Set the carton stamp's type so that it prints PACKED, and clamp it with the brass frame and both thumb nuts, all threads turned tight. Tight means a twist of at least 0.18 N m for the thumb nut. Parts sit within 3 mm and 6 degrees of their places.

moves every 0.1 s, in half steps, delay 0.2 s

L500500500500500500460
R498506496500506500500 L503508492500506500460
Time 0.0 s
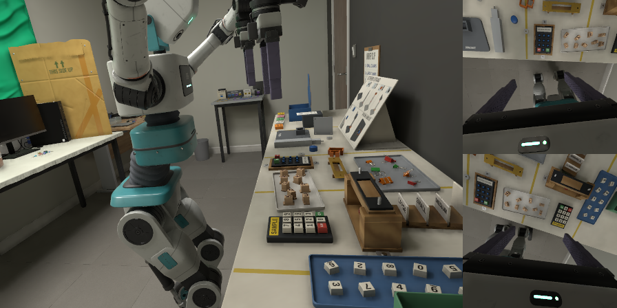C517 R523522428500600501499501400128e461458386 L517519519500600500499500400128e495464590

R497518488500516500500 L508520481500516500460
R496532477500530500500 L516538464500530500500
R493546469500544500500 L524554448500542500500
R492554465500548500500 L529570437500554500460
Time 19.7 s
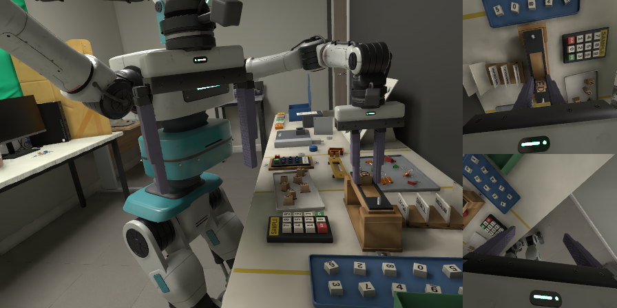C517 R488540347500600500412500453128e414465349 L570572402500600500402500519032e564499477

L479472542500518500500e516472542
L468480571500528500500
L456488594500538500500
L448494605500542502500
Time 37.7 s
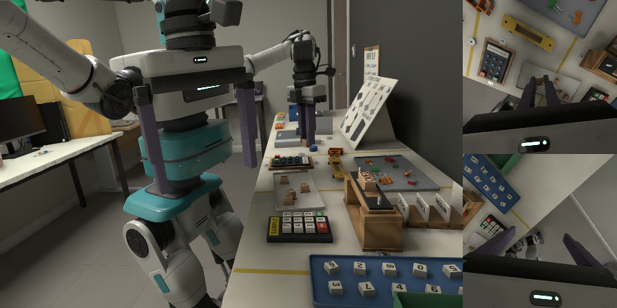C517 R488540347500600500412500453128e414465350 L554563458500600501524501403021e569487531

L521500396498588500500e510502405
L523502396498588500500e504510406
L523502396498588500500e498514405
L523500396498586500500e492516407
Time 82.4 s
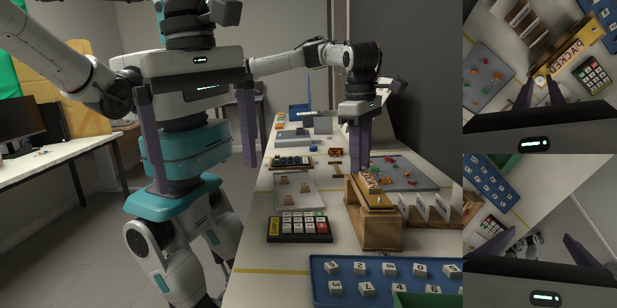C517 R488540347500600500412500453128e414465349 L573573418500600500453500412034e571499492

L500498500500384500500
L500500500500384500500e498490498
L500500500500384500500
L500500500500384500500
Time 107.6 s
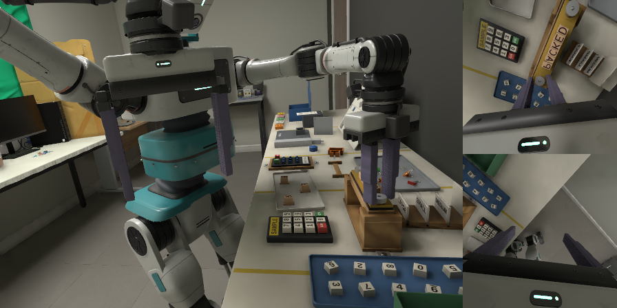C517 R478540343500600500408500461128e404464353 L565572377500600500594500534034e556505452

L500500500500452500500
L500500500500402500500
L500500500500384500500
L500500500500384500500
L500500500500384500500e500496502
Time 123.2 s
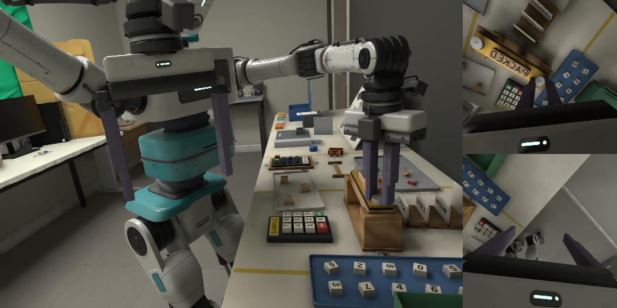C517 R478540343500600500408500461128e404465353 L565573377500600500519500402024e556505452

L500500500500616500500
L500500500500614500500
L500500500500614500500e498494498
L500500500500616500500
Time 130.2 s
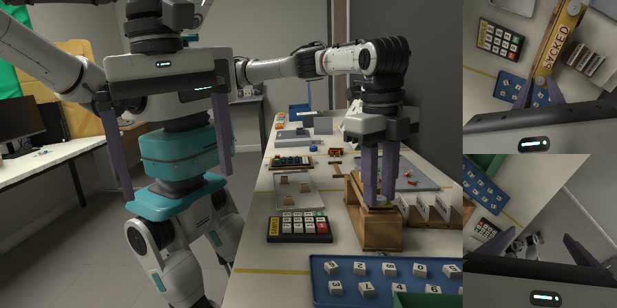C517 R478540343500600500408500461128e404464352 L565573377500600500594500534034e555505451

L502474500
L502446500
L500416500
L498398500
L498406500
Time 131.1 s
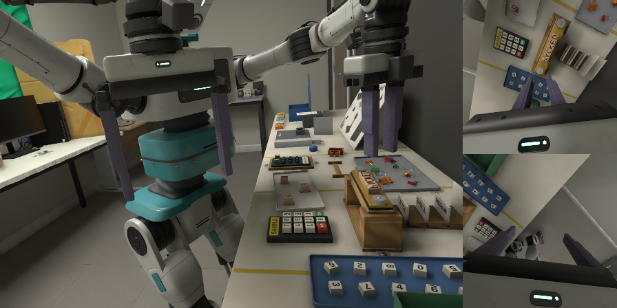C517 R478540343500600500408500461128e404464352 L565546377500600500594500534034e551493449

hold
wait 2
L498502500
hold
hold
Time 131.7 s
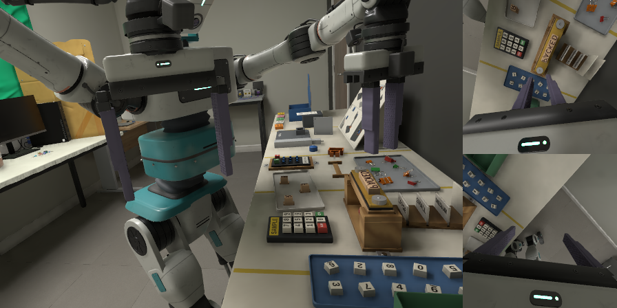C517 R478540343500600500408500461128e404464353 L565547377500600500594500534034e551493449

hold
hold
hold
hold
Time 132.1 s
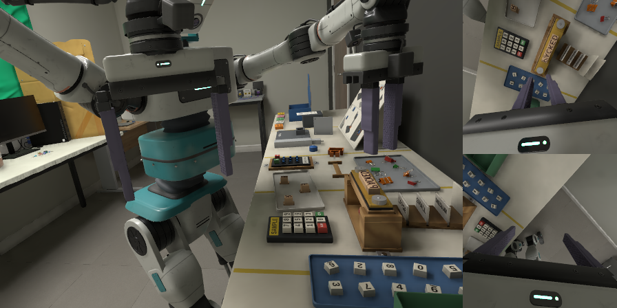C517 R478540343500600500408500461128e404464353 L565547377500600500594500534034e551493449

hold
hold
hold
hold
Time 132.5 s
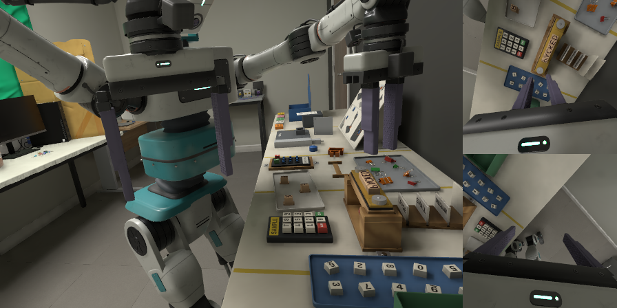C517 R478540343500600500408500461128e404464353 L565547377500600500594500534034e551493449

done
